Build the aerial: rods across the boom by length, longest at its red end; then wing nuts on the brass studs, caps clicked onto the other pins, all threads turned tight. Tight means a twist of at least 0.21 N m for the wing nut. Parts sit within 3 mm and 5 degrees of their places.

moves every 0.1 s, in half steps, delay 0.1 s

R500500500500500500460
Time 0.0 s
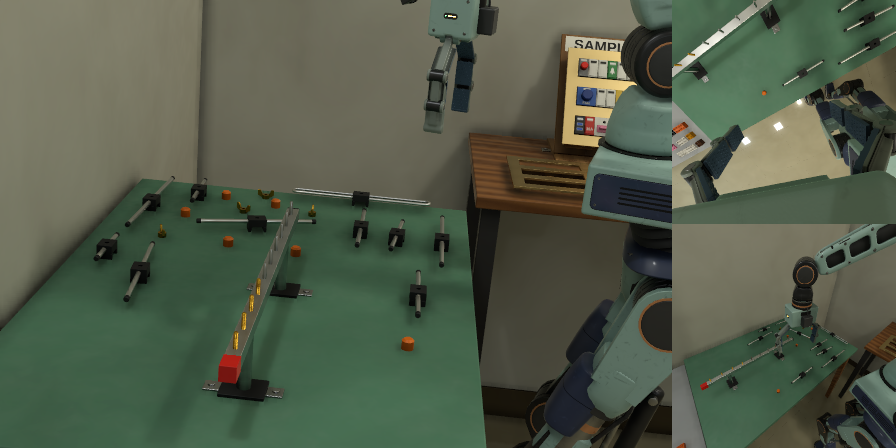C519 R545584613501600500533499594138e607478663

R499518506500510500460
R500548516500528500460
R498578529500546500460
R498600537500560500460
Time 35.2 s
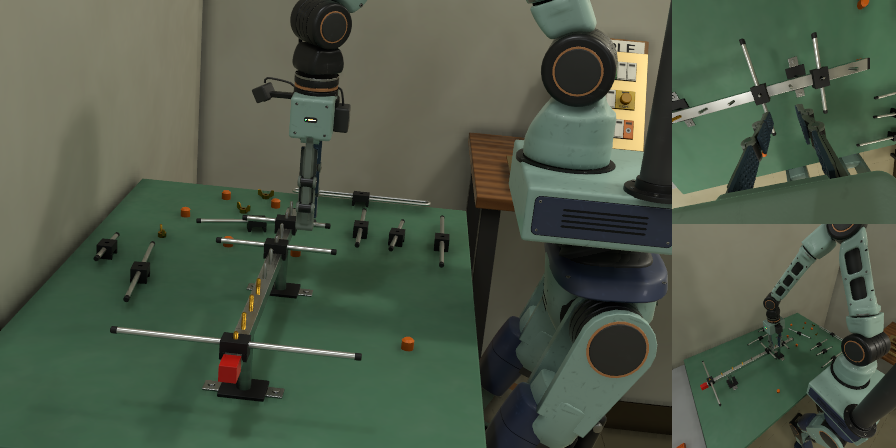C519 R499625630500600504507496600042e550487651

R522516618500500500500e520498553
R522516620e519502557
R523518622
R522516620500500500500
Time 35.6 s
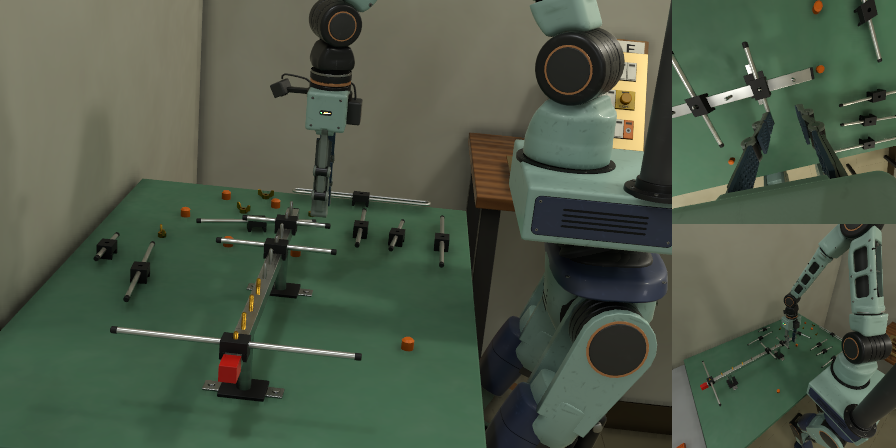C519 R503629656500600503507497600042e555487664

R522516620
R523518622
R523518622
R522518620500500500500
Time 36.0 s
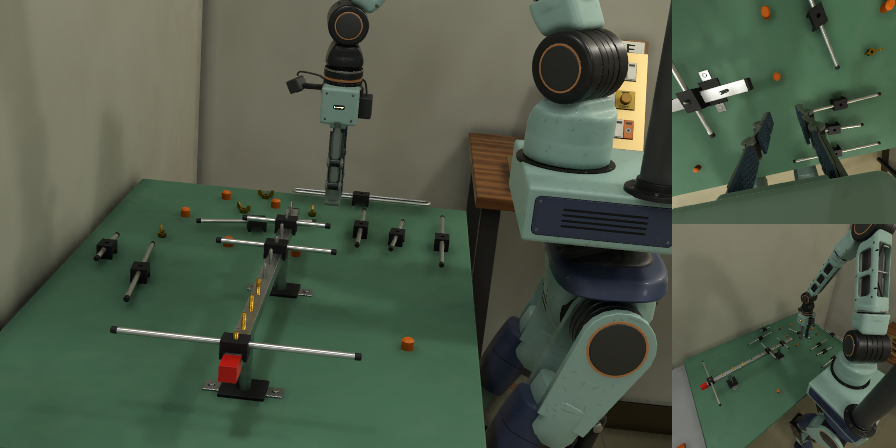C519 R508632682500600502507498600042e559490676

R522518620e523528569
R523520622
R522518620
R522518620500500500500
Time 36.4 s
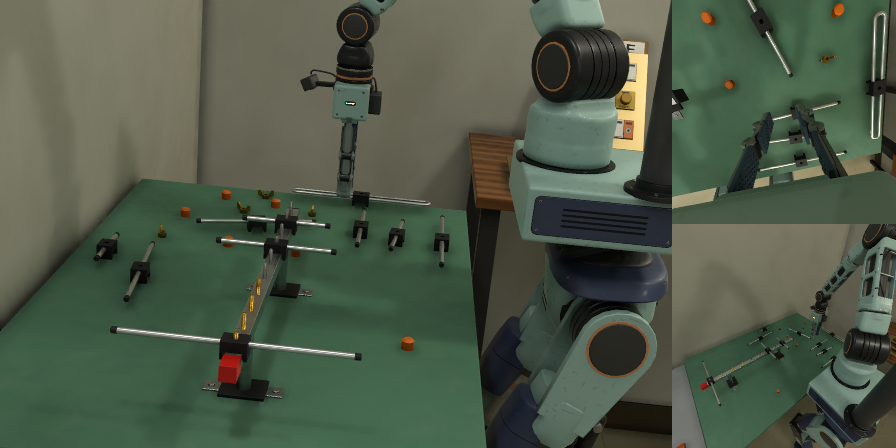C519 R513637709500600501507499600042e564497691

R522518620
R523518622
R522518618
R520516608500500500500
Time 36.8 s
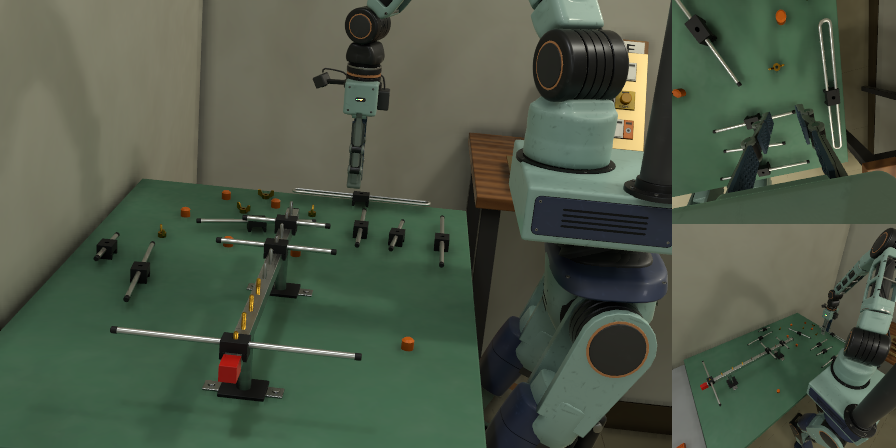C519 R518641735500600500507500600042e569507704

R518514599
R513510571e517534533
R508504547e513522520
R503500522
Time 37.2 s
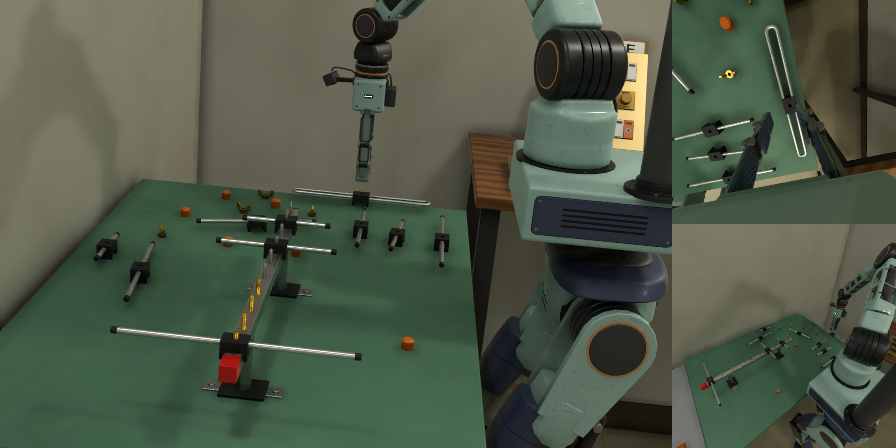C519 R522643754500600499507501600042e573515712

hold
hold
R499530494
R498558490500502500500
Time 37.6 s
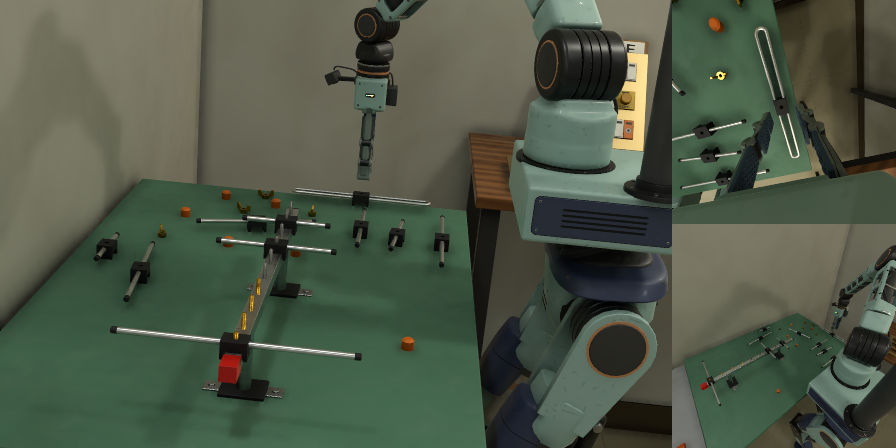C519 R522644756500600500507500600042e572516713

R498560492
R500542498
R500522500
hold
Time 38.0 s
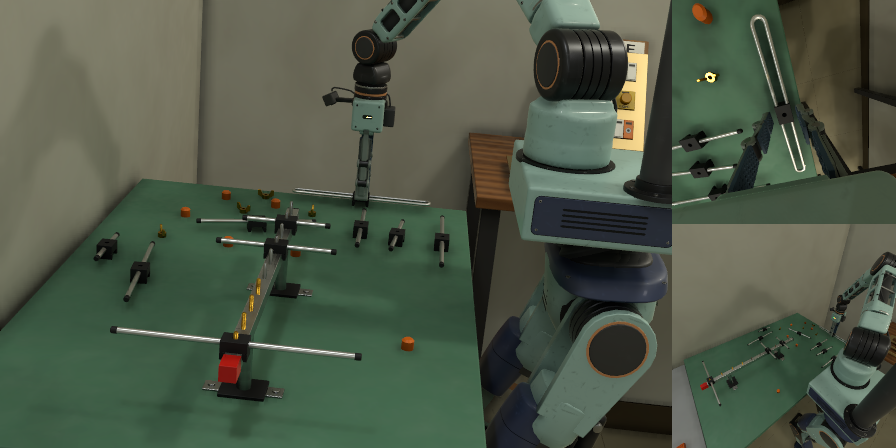C519 R521655754500600500508500600042e569522715

R500500500
hold
R500500500500500500460
R500500500500500500460
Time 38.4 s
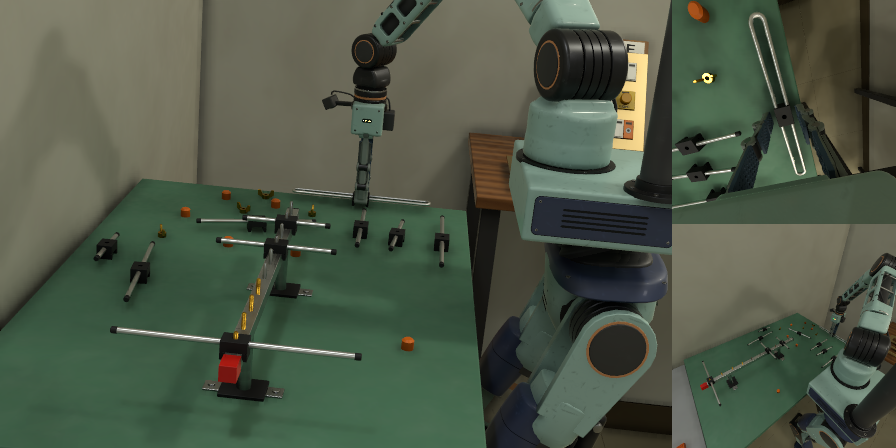C519 R521655754500600500508500600041e569522715

R500500500500500500460
hold
hold
hold
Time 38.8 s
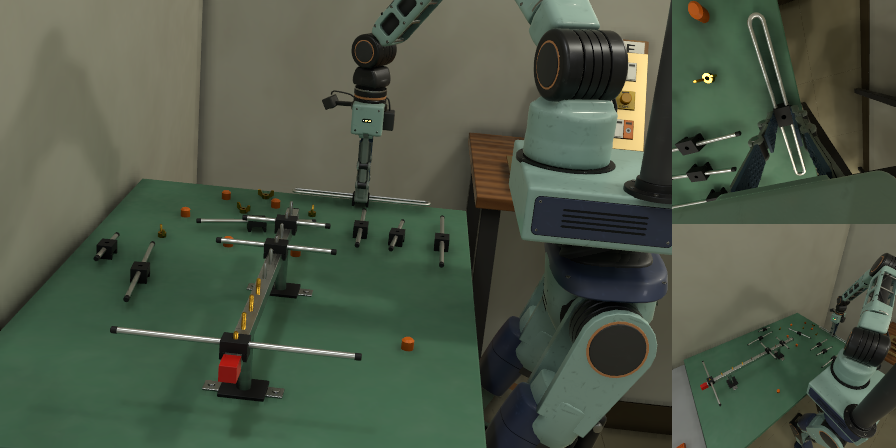C519 R521655754500600500508500600025e569522715

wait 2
R497476478
R492454453
R485442421
R480446398
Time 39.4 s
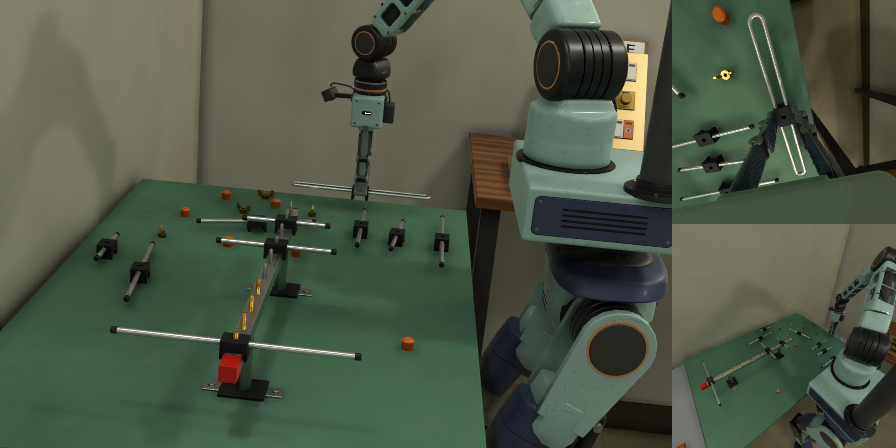C519 R520648745500600501508499600025e569513709

R477452384
R477458384e490444443
R478462380498500500500e491450441
R478466380e489454439
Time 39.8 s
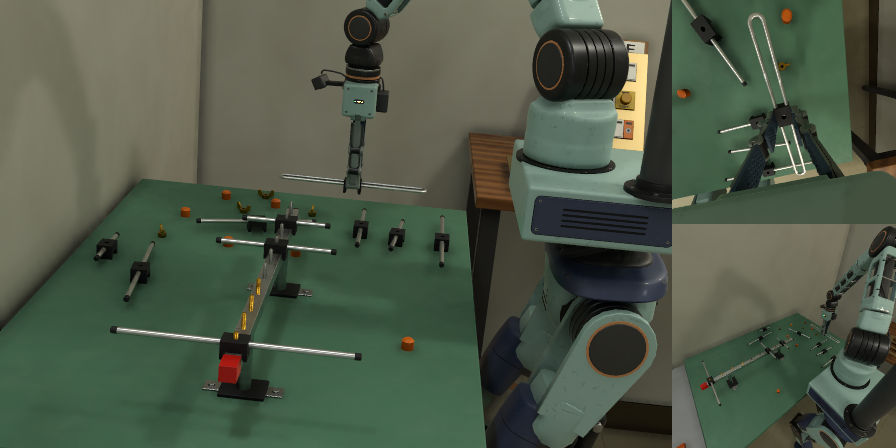C519 R515638719500600501508499600025e566499695

R477468378
R475468378
R476472380
R476474380
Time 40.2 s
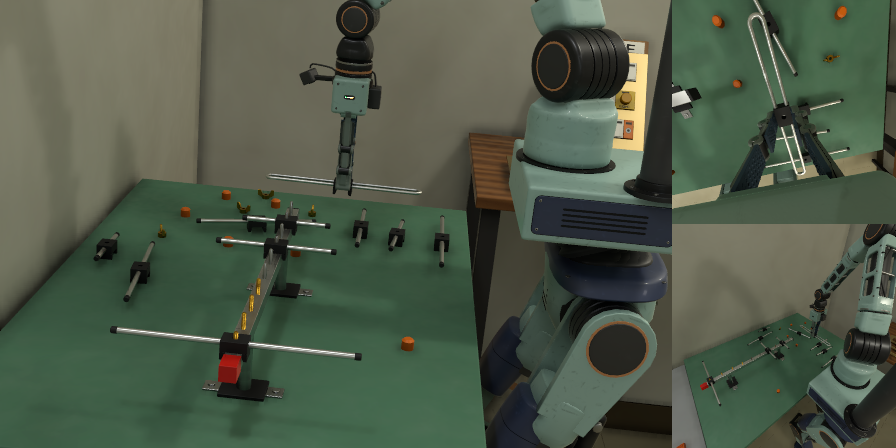C519 R510631693500600501508499600025e562490680

R475476378
R475476377
R477478376
R477480376498500500500e490490455
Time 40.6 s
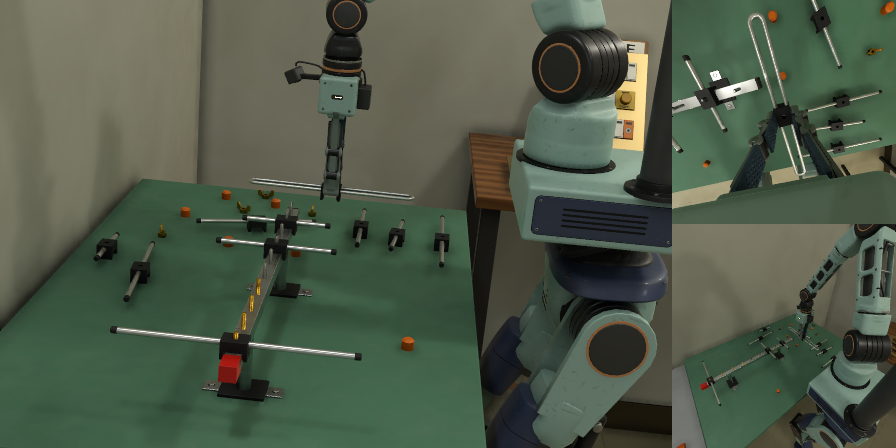C519 R505626666500600501508499600025e559486666

R477482376
R475482377
R475482377
R475486377
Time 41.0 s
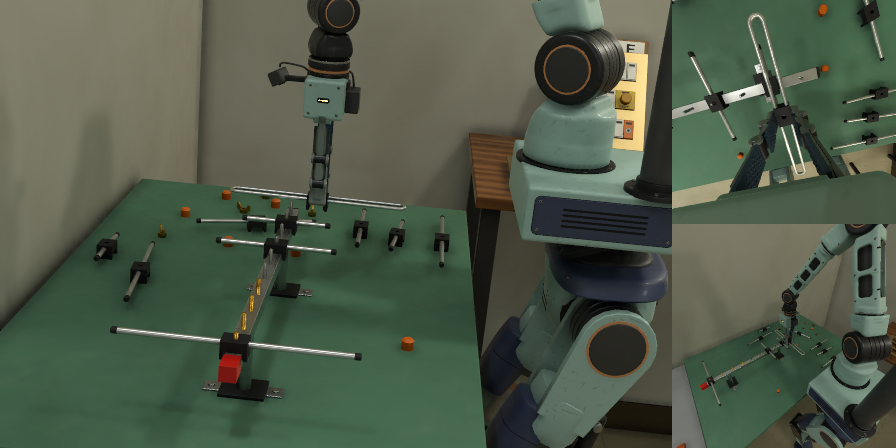C519 R500622639500600501508499600025e555485656

R475488377
R475488375
R475490378
R477492376e460520460
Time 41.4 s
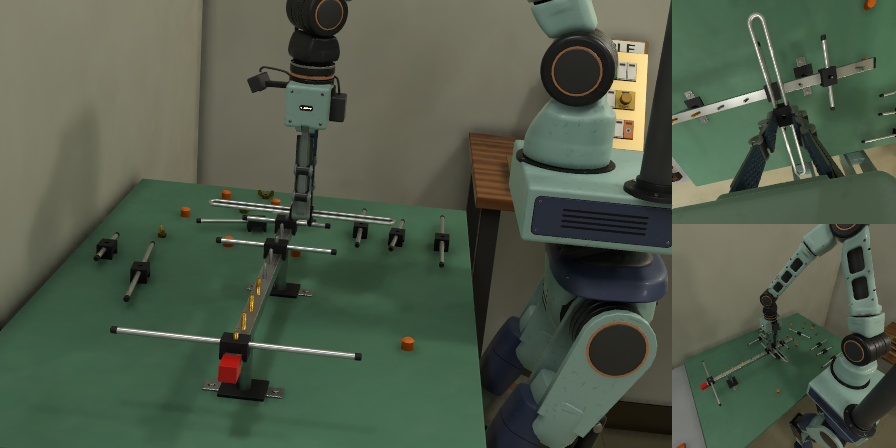C519 R495619612500600501508499600025e548488645

R477494376
R475496375
R475498375
R476500374
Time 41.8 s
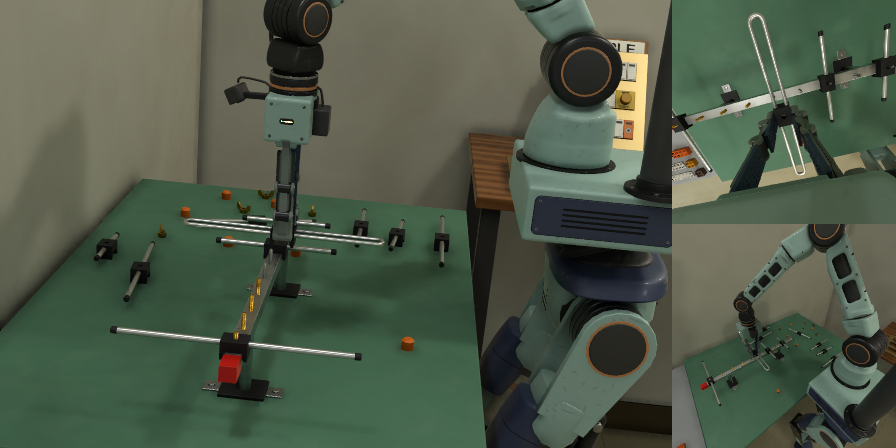C519 R489618585501600502508498600025e538494634

R477504376496498501500
R477508376
R477510384
R480512400e473550440
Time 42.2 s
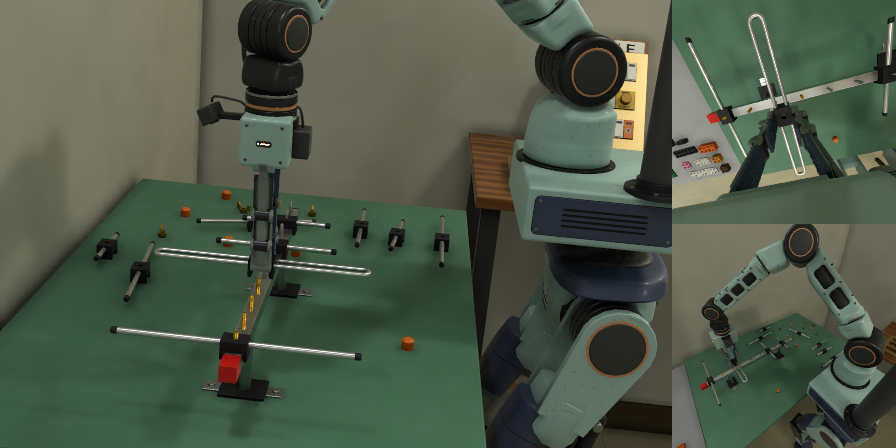C519 R485620558501600501508499600025e530505618

R486510425498500502500e480540457
R490506453
R495502479
hold
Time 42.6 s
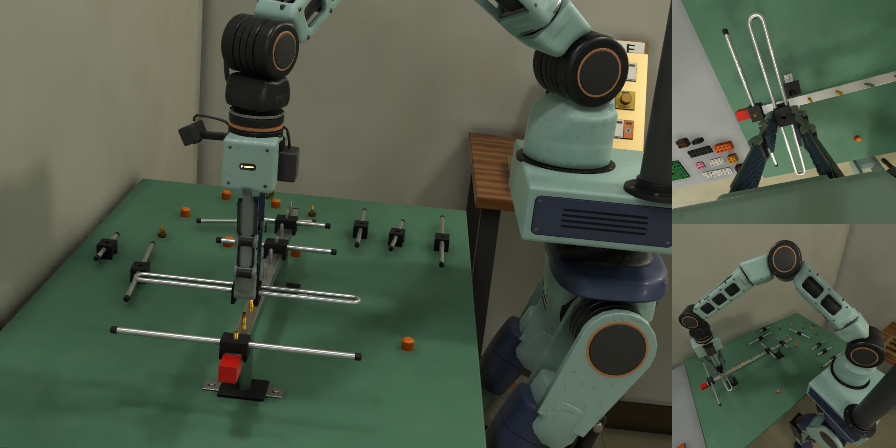C519 R482621546500600500508500600025e527511611

hold
hold
R498518500
R498536500
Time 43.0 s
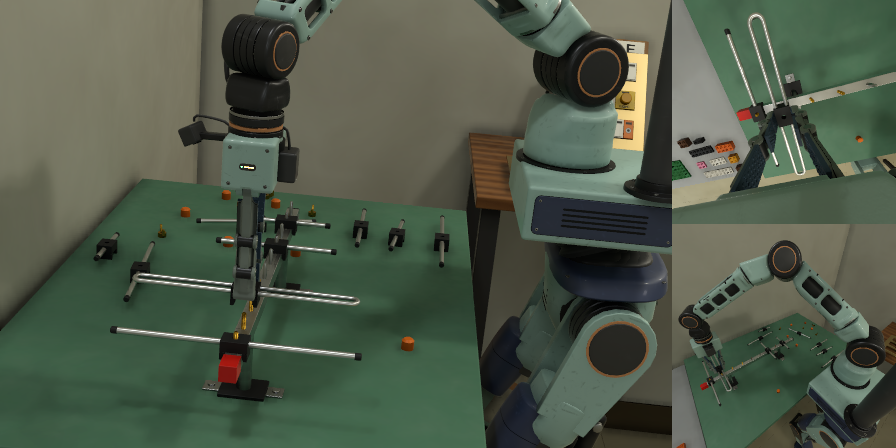C519 R482623546500600500508500600025e527512611

R500540500
R500534500
R500532502
R500532502
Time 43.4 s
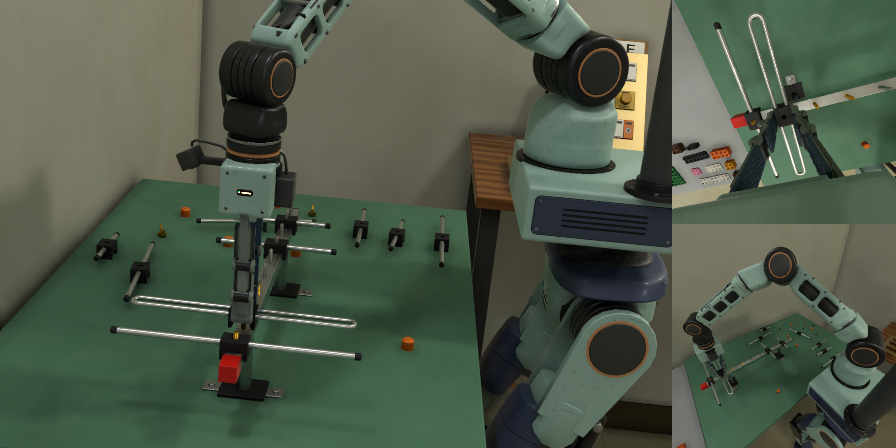C519 R482631547500600500508500600025e525515609

R500520500
hold
hold
R500504500500500500513
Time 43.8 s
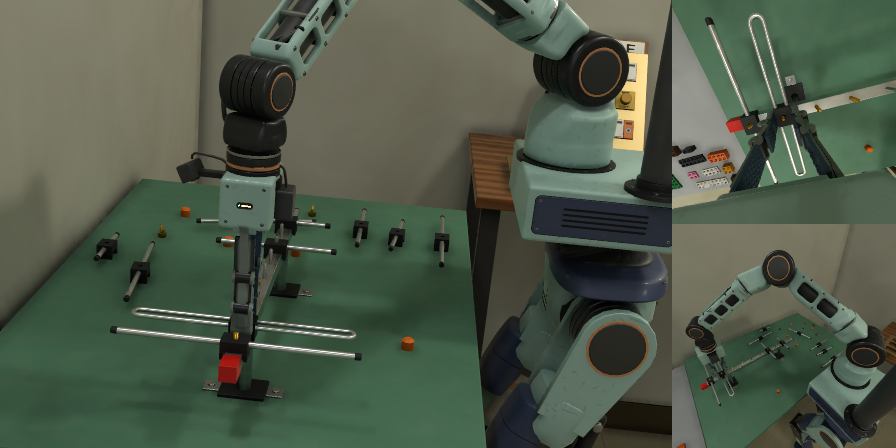C519 R482633547500600500508500600025e524516609

hold
hold
hold
hold
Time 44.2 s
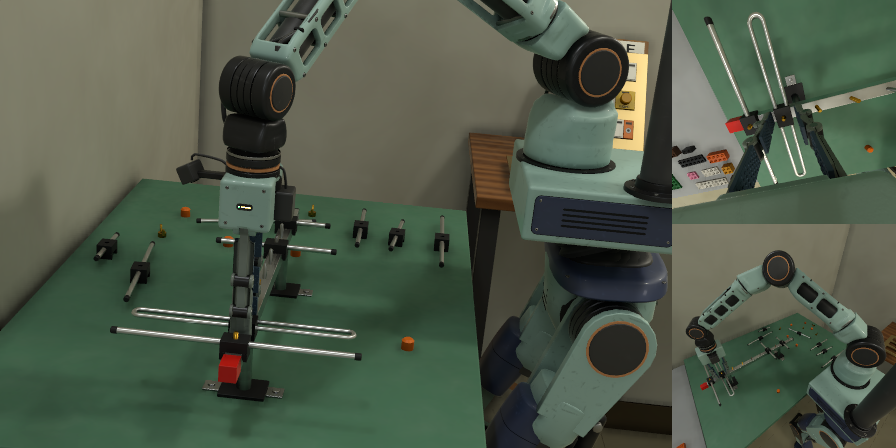C519 R482633547500600500508500600038e524517609

hold
R498476502500500500504
R497452513500502500500
R489440543500512500500
R482448578500520500500
